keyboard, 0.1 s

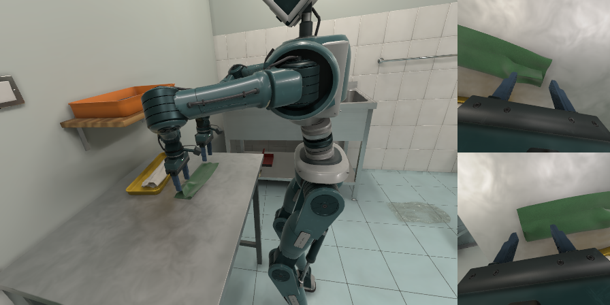R -153 449 947, -2 100 -6, -26 -6 -96, 66. L -230 447 720, 1 100 5, -25 5 -97, 66. Base. Camera 1330, -4 42 91, 99 10 0

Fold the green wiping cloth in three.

L> x8
